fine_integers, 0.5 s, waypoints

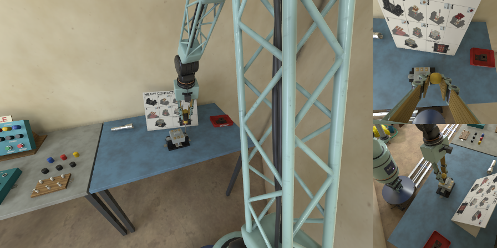R 735 -61 239, 25 -8 -97, -18 -98 3, 32. Base. Head -20 38. Camera 61 181 725, 74 -27 -61, -34 -94 0
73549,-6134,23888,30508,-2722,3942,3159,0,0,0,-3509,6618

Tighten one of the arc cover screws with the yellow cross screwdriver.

73916,-5882,23688,28427,-10232,3535,3,0,1,-1,-3516,6619
